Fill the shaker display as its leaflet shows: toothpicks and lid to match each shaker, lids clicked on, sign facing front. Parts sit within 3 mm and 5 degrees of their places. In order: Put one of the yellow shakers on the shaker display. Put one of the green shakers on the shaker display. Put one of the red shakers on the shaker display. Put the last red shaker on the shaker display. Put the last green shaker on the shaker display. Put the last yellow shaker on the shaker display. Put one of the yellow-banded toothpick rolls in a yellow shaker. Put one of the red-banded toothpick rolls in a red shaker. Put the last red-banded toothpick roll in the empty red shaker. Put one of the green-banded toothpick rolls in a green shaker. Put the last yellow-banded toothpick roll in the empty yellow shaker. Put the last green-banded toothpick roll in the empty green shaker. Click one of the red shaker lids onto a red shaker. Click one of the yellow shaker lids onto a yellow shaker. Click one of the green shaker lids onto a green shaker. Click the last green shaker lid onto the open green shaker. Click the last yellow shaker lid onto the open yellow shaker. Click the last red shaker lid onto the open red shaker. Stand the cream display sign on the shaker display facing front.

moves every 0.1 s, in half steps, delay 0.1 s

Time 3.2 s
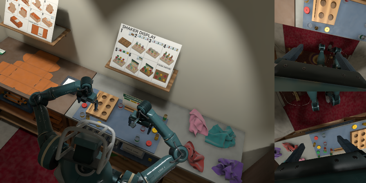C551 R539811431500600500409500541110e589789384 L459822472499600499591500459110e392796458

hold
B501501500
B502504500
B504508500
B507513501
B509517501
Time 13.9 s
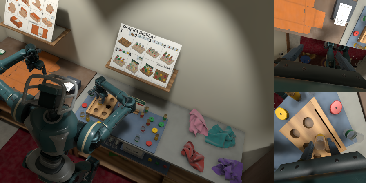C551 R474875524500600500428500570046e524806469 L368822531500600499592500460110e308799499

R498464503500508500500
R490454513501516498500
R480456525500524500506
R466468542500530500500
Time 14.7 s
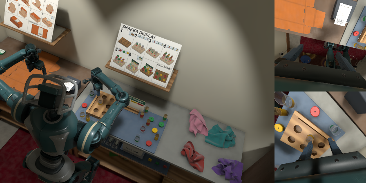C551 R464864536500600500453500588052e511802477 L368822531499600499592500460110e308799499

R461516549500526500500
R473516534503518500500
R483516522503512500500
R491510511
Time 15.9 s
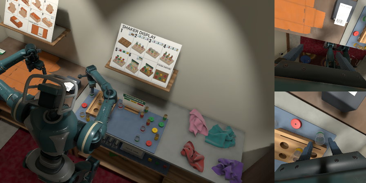C551 R455873548500600500473500596052e494808484 L368822531500600499592500460110e308799499

R502518501
hold
hold
R500500500500500500476
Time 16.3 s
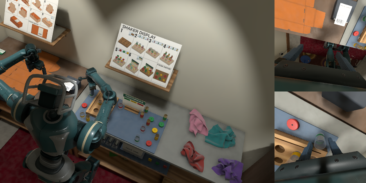C551 R455878548500600500473500596052e493811484 L368822531500600499592500460110e308799499

hold
hold
hold
hold
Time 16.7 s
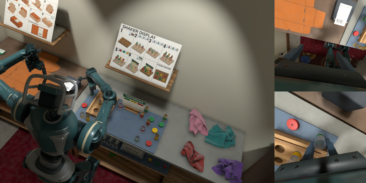C551 R455878548500600500473500596035e493811484 L368822531500600499592500460110e308799499

hold
R500498500500500500492
hold
R500500500
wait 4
R500480500
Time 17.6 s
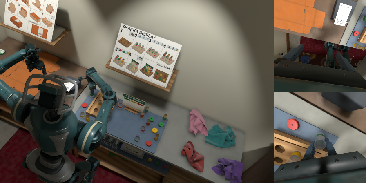C551 R455878548500600500473500596034e493811484 L368822531500600499592500460110e308799499

R501462496
R501450483
R500452464
R502460440
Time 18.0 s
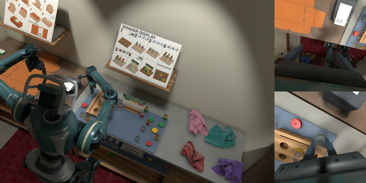C551 R455872546500600500473500596034e496807483 L368822531500600499592500460110e308799499

R504472418e567466474
R506486405
R510494401
R519498405
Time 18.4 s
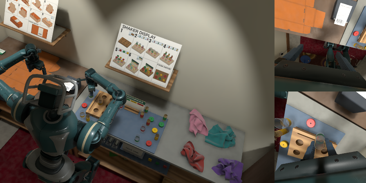C551 R456865531500600501473499596034e510800477 L368822531500600499592500460110e308799499

R529498416
R541500433
R544502451
R535508469
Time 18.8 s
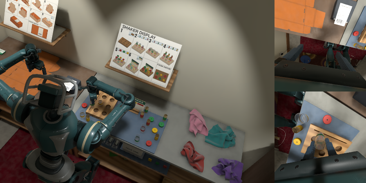C551 R462865513500600501473499596034e523798469 L368822531500600499592500460110e308799499

R522512482
R510510490
hold
hold
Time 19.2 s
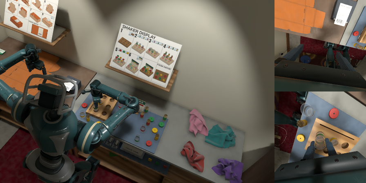C551 R467866508499600500473500596034e528799464 L368822531500600499592500460110e308799499

hold
R502506501
R504512501
R504518501
R502520501
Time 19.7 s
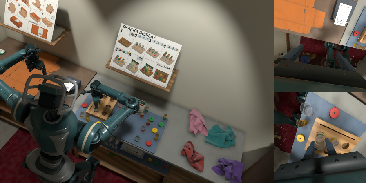C551 R468868508500600500473500596034e528800464 L368822531500600499592500460110e308799499

R500524500
R500526500
R500522500
R500514500
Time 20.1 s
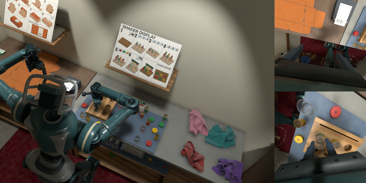C551 R468873508500600500473500596034e528802465 L368822531500600499592500460110e308799499

hold
hold
hold
R500500500500500500514
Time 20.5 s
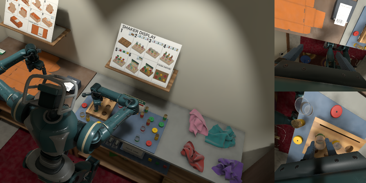C551 R468874508500600500473500596034e528803465 L368822531500600499592500460110e308799499

R500500500500500500512
hold
hold
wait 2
R500484500501498498500
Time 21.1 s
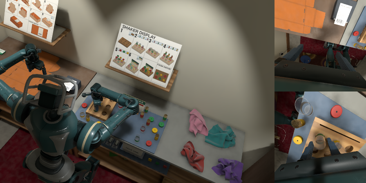C551 R468874508500600500473500596046e528803465 L368822531500600499592500460110e308799499

R504470501500494497500
R519464508501488496500
R537468514503480492500
R556478519505474491500e515476481
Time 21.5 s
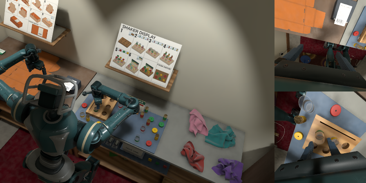C551 R470869509502600500468500595046e529800464 L367822531500600499592500460110e308799499

R569486522503470490506
R574492526506468489500
R577498525506468489500
R577500525507468491500
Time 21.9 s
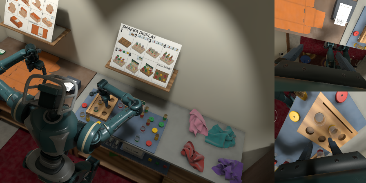C551 R486866514509599506446500584052e533797459 L368822531500600499592500460110e308799499

R576500527507468491500
R576500527509468489500
R574502526507470491500
R567504522508472493500
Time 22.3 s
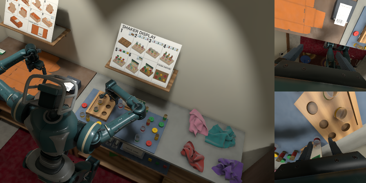C551 R502866520514598514428500569052e538797453 L368822531500600499592500460110e308799499

R555506518508478493500
R538508513507484495500
R525510510504490498500
R513506506
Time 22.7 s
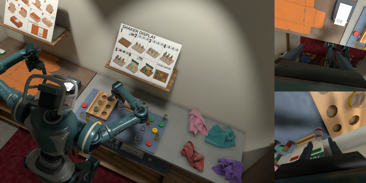C551 R513867523515597521418500557052e542799448 L368822531500600499592500460110e308799499

R504502501
hold
hold
R499514502
R499528502
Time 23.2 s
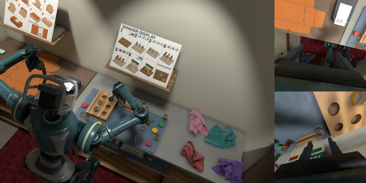C551 R514868524514597522418500557052e542800447 L368822531500600499592500460110e308799499

R500540500
R500542500
R500532500
R500518500
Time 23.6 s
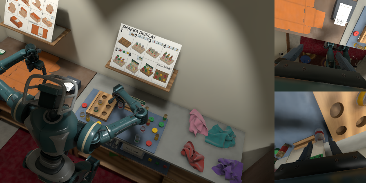C551 R514876524514597521418500557052e542803448 L368822531500600499592500460110e308799499

hold
hold
R500500500500500500476
hold
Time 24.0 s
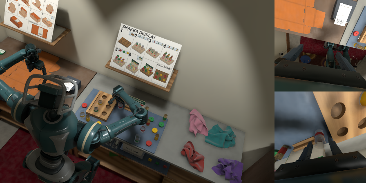C551 R514878524514597521418500557052e542804449 L368822531500600499592500460110e308799499

hold
hold
hold
hold
R500500500500500500492
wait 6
R500480500
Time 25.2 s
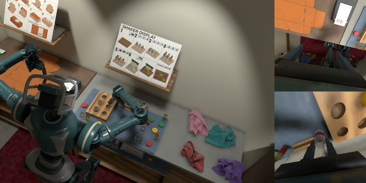C551 R514878524514597521418500557034e542804449 L368822531500600499592500460110e308799499

R496458502e500472497
R485442509
R469440516
R448452527
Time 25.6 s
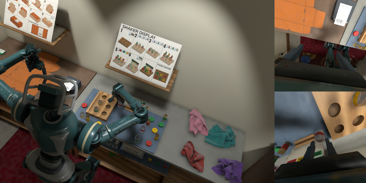C551 R512870524514597522418499557034e541800449 L368821530500600499592500460110e308799499

R429468538
R414486544
R409498547
R415508545
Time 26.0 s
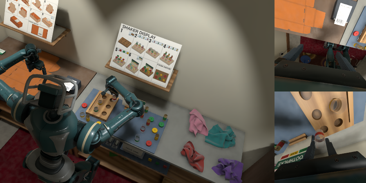C551 R498863532514597521418500557034e533797459 L368822531499600499592500460110e308799499

R429510538
R449512526
R468512518
R485508509
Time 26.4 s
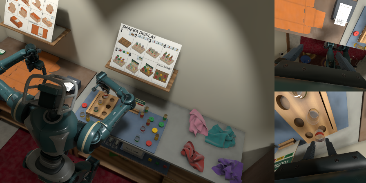C551 R482865540515597521418500557034e521798470 L368822531500600499592500460110e308799499

hold
hold
hold
R500508500
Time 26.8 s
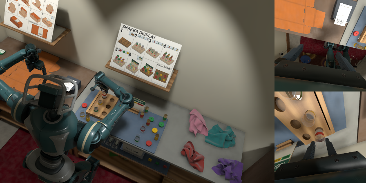C551 R481866541514597522418500557034e520799471 L368822531500600499592500460110e308799499

R498514499
R498518499
R498518499
R500524500
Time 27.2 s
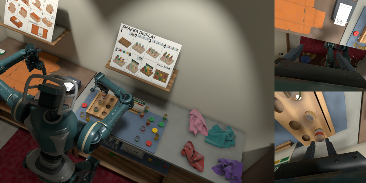C551 R480869541514597522418500557034e520800472 L368822531500600499592500460110e308799499

R500526500
R500522500
R500514500
hold
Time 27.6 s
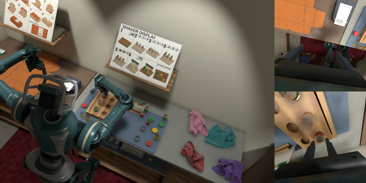C551 R480873541514597522418500557034e519803472 L368822531500600499592500460110e308799499

R500502500
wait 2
R500502500500500500514
R500502500500500500512
hold
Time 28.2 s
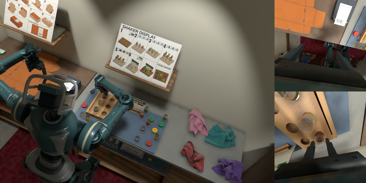C551 R480874541514597522418499557039e519803472 L368822531500600499592500460110e308799499

hold
hold
hold
R500480500498502499500
R504460498497506500500
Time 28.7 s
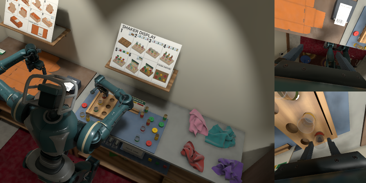C551 R480874541514597521418500557046e519803472 L368822531500600499592500460110e308799499

R510446490498514503500
R523444480498522503500
R540452466496526502500
R554466451495528503500
